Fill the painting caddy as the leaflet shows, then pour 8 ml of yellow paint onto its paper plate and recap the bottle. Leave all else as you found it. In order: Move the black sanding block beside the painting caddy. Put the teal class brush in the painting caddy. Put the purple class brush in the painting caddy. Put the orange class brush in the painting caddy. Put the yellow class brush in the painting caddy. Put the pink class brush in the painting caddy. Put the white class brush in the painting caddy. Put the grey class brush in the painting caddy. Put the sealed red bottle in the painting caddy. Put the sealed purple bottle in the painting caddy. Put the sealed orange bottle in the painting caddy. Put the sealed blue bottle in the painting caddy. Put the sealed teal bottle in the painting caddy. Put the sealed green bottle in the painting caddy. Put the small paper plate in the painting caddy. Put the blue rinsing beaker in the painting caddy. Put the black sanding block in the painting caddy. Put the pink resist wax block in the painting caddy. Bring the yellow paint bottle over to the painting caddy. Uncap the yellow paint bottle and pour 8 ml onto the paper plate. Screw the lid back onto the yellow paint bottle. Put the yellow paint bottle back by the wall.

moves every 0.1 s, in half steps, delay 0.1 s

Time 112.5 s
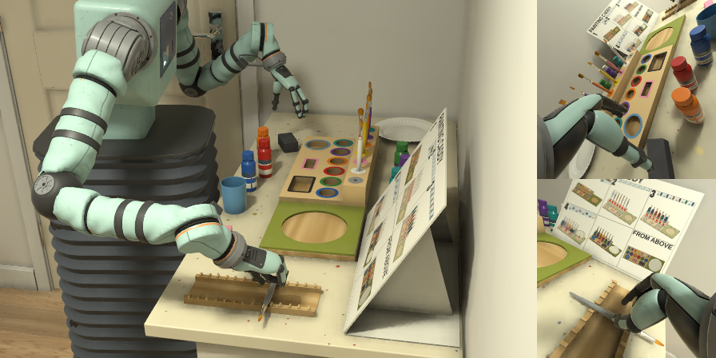C526 R493684519510589544597500478010t513523604i512556605m505536562e399643534 L506666688500600500427500568080t512507604i518415605m503415605e441661742

hold
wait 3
R498496504
hold
hold
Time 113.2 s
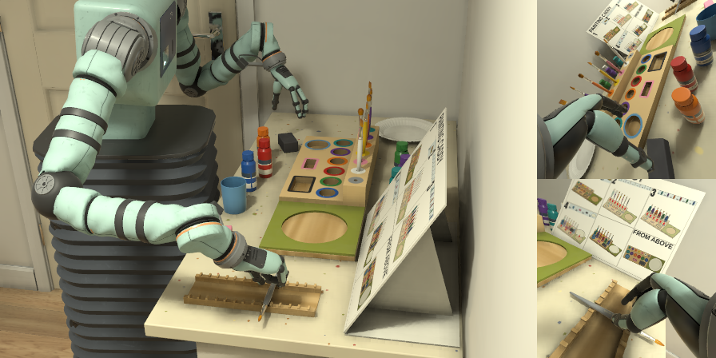C526 R493684519509589544597501478010t513523604i512556605m505536562e399643534 L506666688500600500427500568080t512507604i518415605m503415605e441661742

hold
R498516502500502498500
R496532504t500502500i501497500
R496522504t500504500i501494500
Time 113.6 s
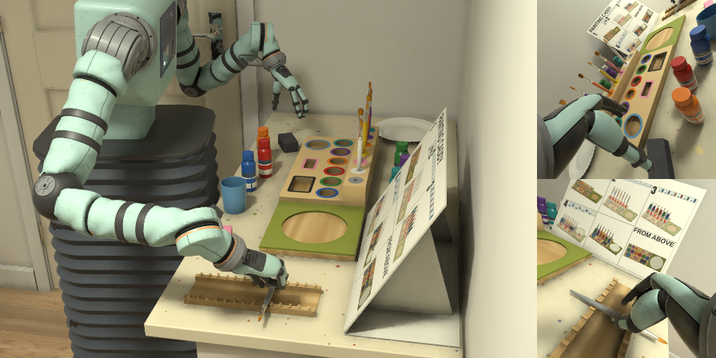C526 R492687519510589544597500477010t513523604i512556605m505536562e399644534 L506666688500600500427500568080t512507604i518415605m503415605e441661742

R498508502
Rt499504500i500494500
R498498502t499504500i500495500
R498498502i501494500
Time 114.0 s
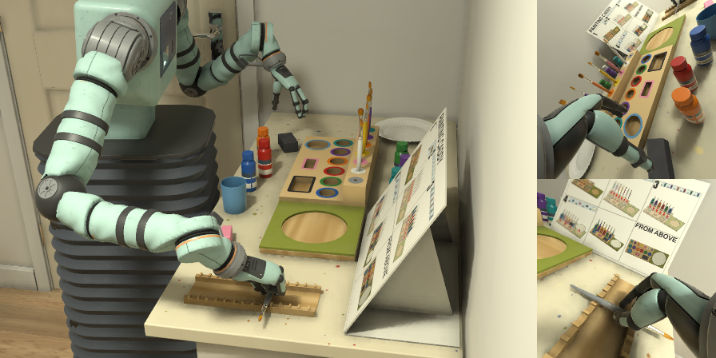C526 R492689519511589544597500477003t513528604i513549606m505536562e400646536 L506666688500600500427500568080t512507604i518415605m503415605e441661742

R498500502t501500500i500498499
Rt501504499i501494498m500500499
Rt501505498m500500497
Rt500506498i501494498
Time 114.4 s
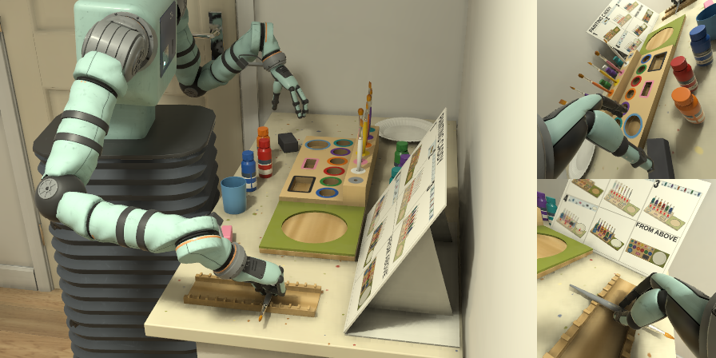C526 R492689520510589544597500477001t513528604i513547606m505537562e400646536 L506666688500600500427500568080t512507604i518415605m503415605e441661742

Rm500500497
R498492500m500500497
R498468500496498498500
R498440502492494494500
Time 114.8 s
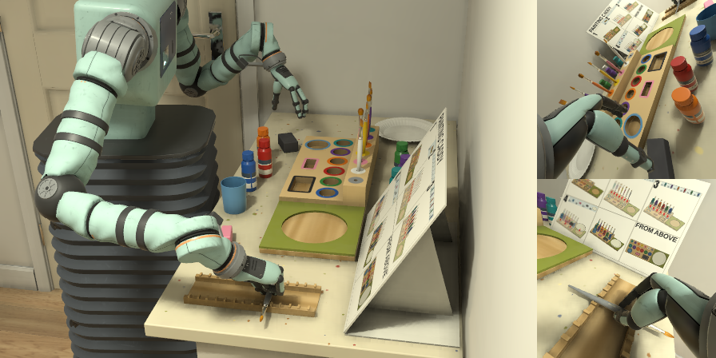C526 R492688519511590543597500477001t513528604i514547605m505537558e400646536 L506666688500600500427500568080t512507604i518415605m503415605e441661742

R498426504487486489500
R498420504481478483500
R498420504479476481500e488486493
R498422504479476481500m500500499e492488494
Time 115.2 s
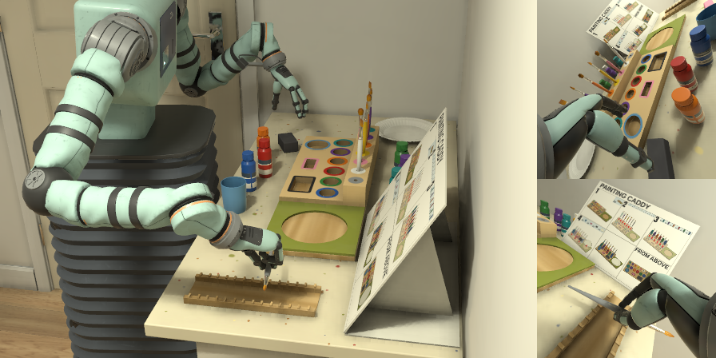C526 R492673519515593533599488490001t512528604i514547605m505537557e396641533 L506666688500600500427500568080t512507604i518415605m503415605e441661742

R498422506479476481500
R501422512479476481500
R507426524479476481500
R514434535479476481500
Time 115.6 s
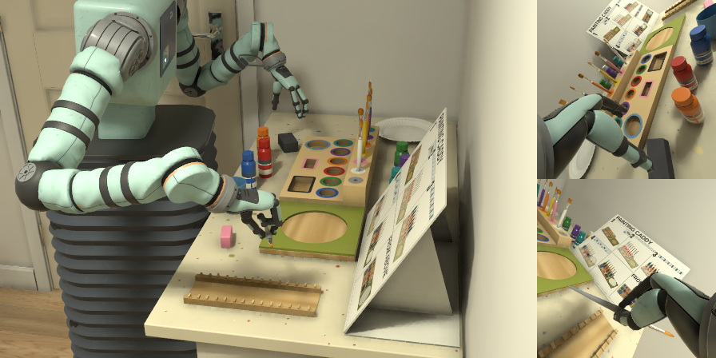C526 R493656521523595520596475511001t512528604i514547605m505537556e394637531 L506666688500600500427500568080t512507604i518415605m503415605e441661742

R521450549479476481500
R527464559479476481500e522518503
R532478566479476481500e529528508
R532490570479476481500e529530512
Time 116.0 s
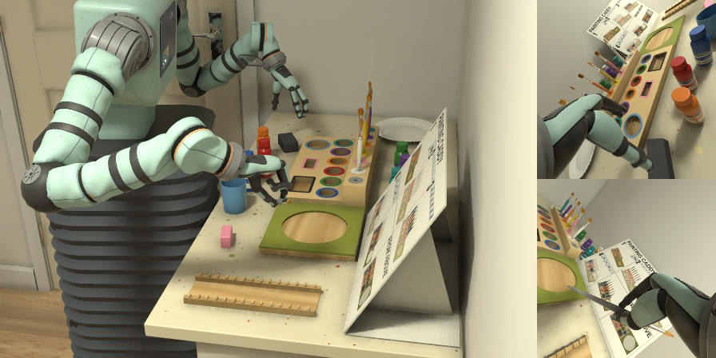C526 R499647531533594509588465533001t512528604i514547605m505537556e397638530 L506666688500600500427500568080t512507604i518415605m503415605e441661742

R532494570479476481500e531530514
R532496568479476481500e533530516
R532496568479476481500e535528518
R532496570479476481500e537528518
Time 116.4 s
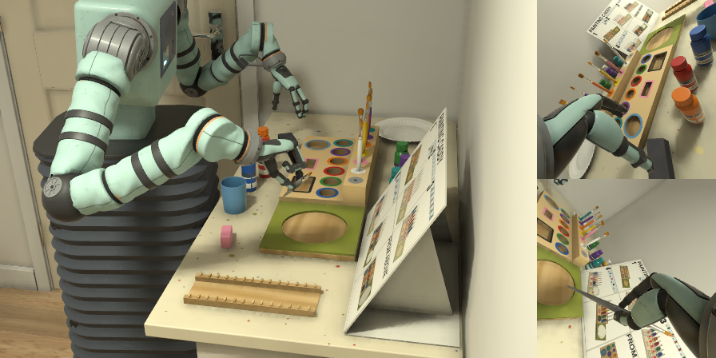C526 R507646546545589501575461554001t512528604i514547605m505537556e404644533 L506666688500600500427500568080t512507604i518415605m503415605e441661742

R530498568477476481500e537526518
R530498568477476481500e539526518
R532498568479476481500e541524518
R532498568479476481500e543522518
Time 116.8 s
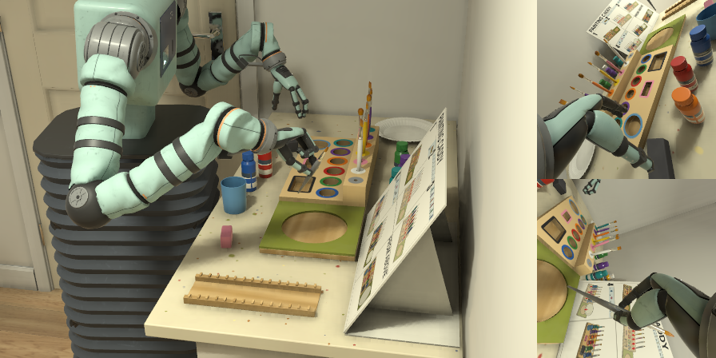C526 R515646561558581495558463573001t512528604i514547605m505537556e412650537 L506666688500600500427500568080t512507604i518415605m503415605e441661742

R530496568479476481500e543518520
R530496566479476481500e545516520
R530498566479476481500e545516522
R532500566479476481500e547514521
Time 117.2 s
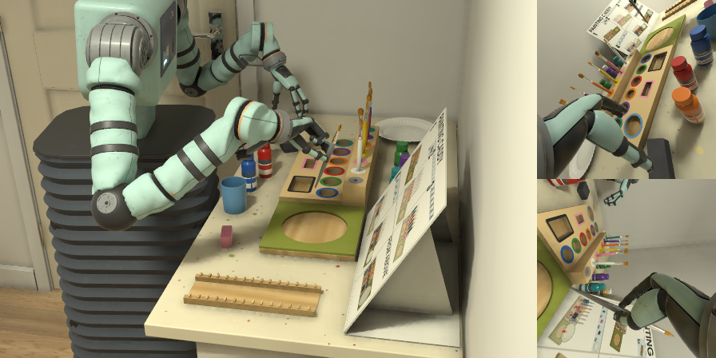C526 R523646576570571494538470587001t512528604i514547605m505537556e422654541 L506666689500600500427500568080t512507604i518415605m503415605e441661742

R532498566479476481500e549510521
R530500566477476481500t502506499e549508521
R530500566477476481500e549506521
R532500566479476481500e549502521
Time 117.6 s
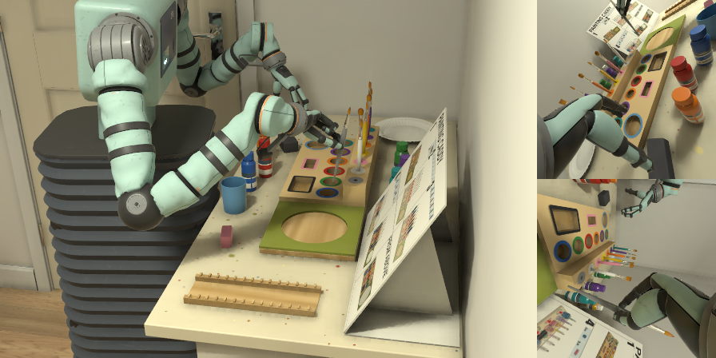C526 R531647591580560496518483597001t513528604i514547605m505537556e433657546 L506666689500600500427500568080t512507604i518415605m503415605e441661742

R532502564479476483500e549500523
R530504562479478483500e545500524
R523514551485484487500e531504524
R516520535492490492500e517506523
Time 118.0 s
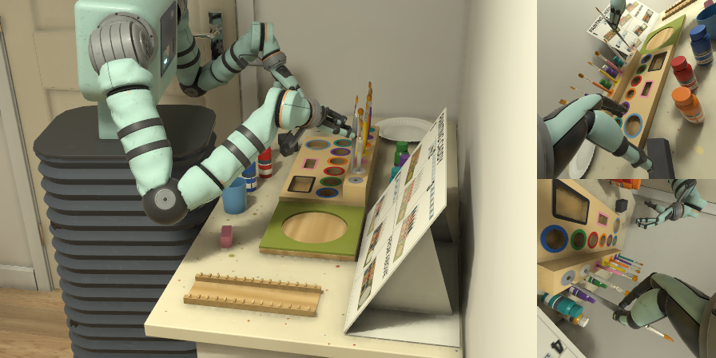C526 R539648605587549501500498600001t513528605i514547605m505537556e444657551 L506666689500600500427500568080t512507604i518415605m503415605e441661742

R507512518
R500502506
hold
hold
hold
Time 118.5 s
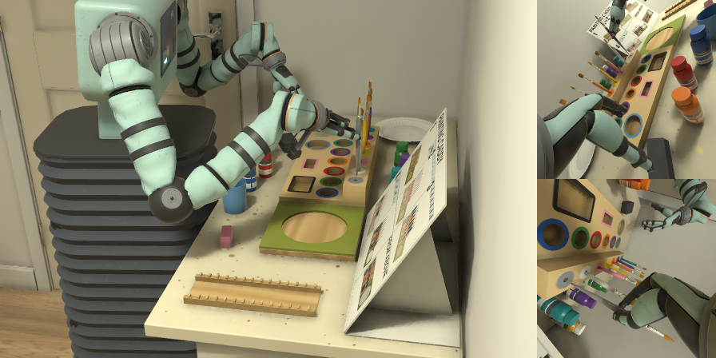C526 R541650608588547503497500600001t513528605i514547605m505537556e446659554 L506666689500600500427500568080t512507604i518415605m503415605e441661742

hold
hold
R498496498
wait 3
R494504500
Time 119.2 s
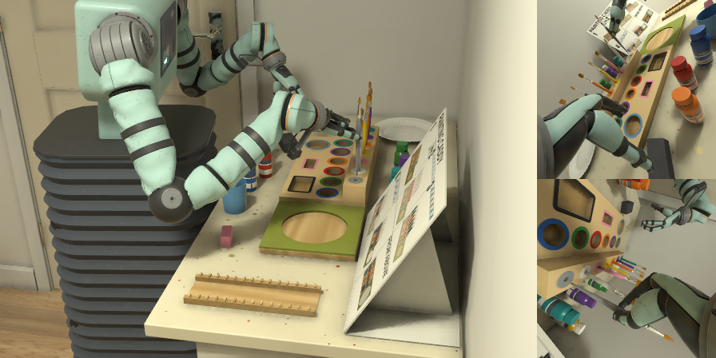C526 R541650608588547503497500600001t513528605i514547605m505537556e446658554 L506666689500600500427500568080t512507604i518415605m503415605e441661742

R492510502498500500500t500506498
hold
hold
hold
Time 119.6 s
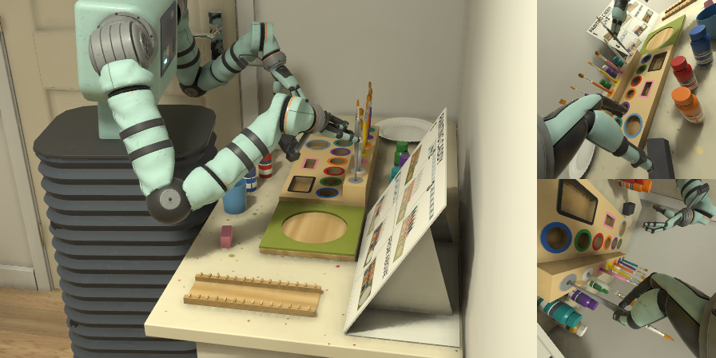C526 R540652608588547502497501600001t513528604i514547605m505537556e445659554 L506666689500600500427500568080t512507604i518415605m503415605e441661742

R498502500
R498506500502500498500
R498506500
R496506500
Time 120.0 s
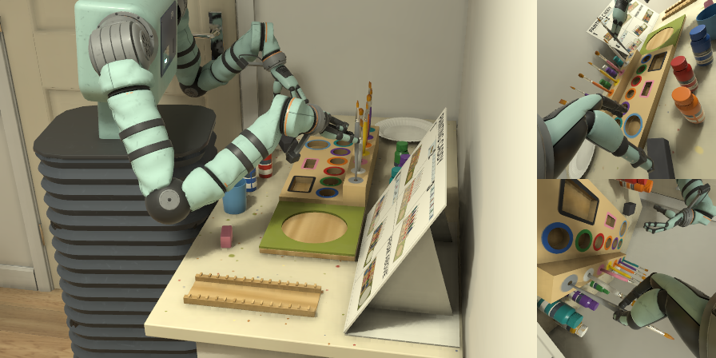C526 R540653608588547502497500600001t513528604i514547605m505537556e444659554 L506666689500600500427500568080t512507604i518415605m503415605e441661742

hold
hold
hold
R500506500
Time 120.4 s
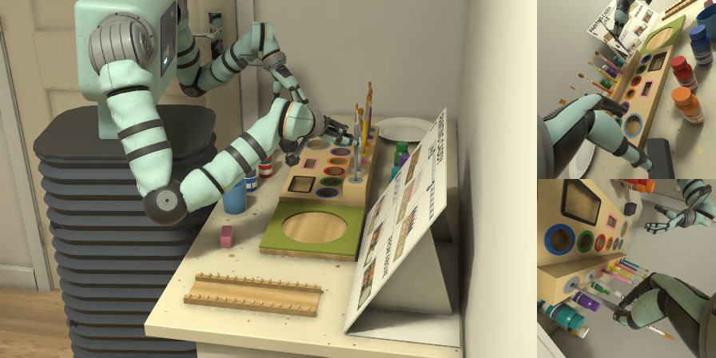C526 R540654608589546503497500600001t513528604i514547605m505537556e443660555 L506666689500600500427500568080t512507604i518415605m503415605e441661742

R498516500
R498522500
R498524500
R498526500e488508509
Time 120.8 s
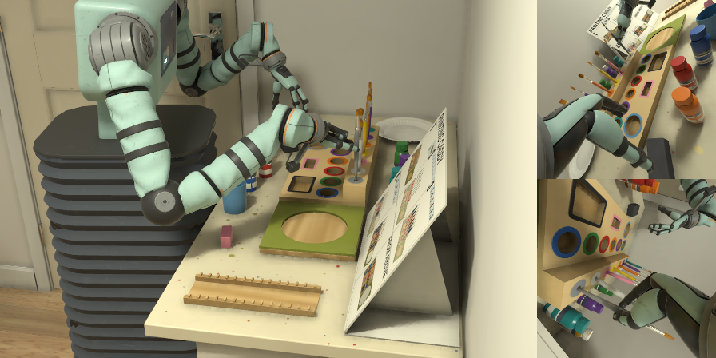C526 R540658608589546503497500600001t513528604i514547605m505537556e442660555 L506666689500600500427500568080t512507604i518415605m503415605e441661742

R498528500e488508509
R498530500e488506507
R498528498e490504505
R498516498e494502502
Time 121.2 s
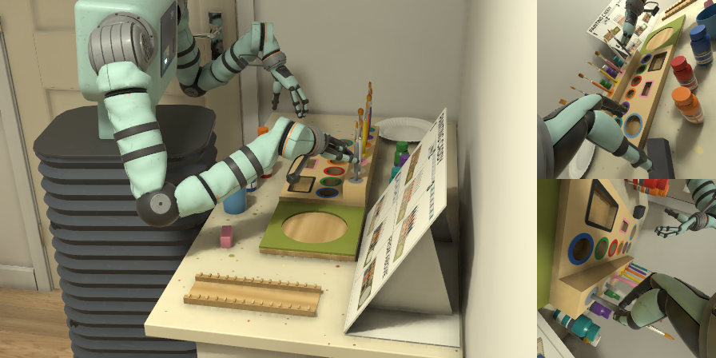C526 R540665609589546503497500600001t513528604i514547605m505537556e439662557 L506666689500600500427500568080t512507604i518415605m503415605e441661742

Re500500502
hold
hold
R498498500t500503499i500498499 L489482481500506500500t500494500i500503500m500505500
Rt501500500i500499500 L480470459500514500500t500489500i500509500m500511500
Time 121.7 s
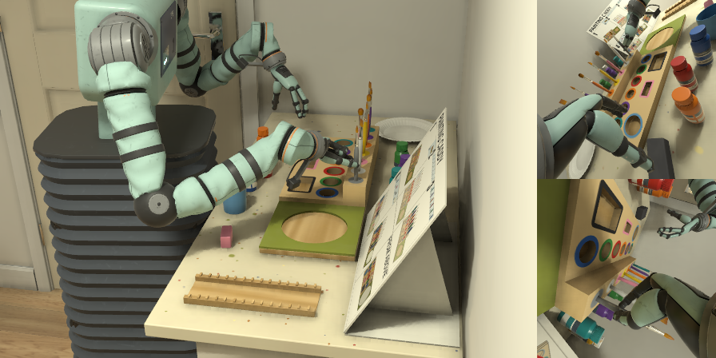C526 R540667608589546503497500600001t513528604i514547605m505537556e438662557 L506666689500600500427500568080t512507604i518415605m503415605e441661742

Rt500499500i500501500 L475474441500522500500t500489500i500510500m500512500
R498496500t500498500i500501500 L468484428500532500500t500490500i500509500m500512500e541504476
R498494500t500498500i500502500 L464492420500536500500t500489500i500510500m500511500e536508464
R494492498t500497500i500503500 L464496420500536500500t500495500i500510500m500505500e534508460
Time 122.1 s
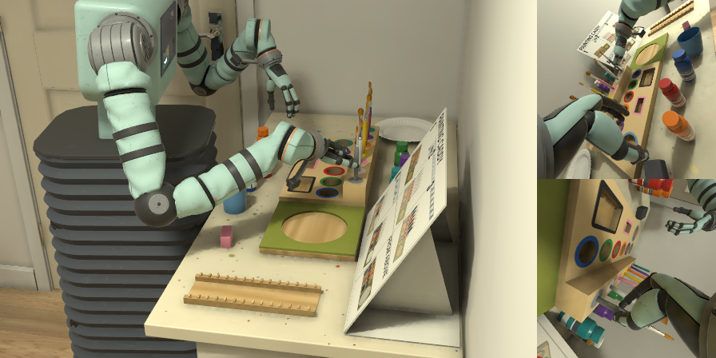C526 R540667608589546503497500600003t513527605i513548606m505537556e438662557 L501661676500600500439500580056t513495605i517425606m503427605e449660739

R475484483t500495500i499508500m500500502 L464500420498536500500t500497500i500504500m500504500e532506458
R458480468500500502500t500497500m500500504 L466504422498536500500t500497500i500503500e528508456
R462482458505508512500m500500504 L470510438498528500500t500495499i500504499m500503499e512510459
R475488451509516524500m500500504 L478516457498518500500t500499500i500502500m500501500e494512468
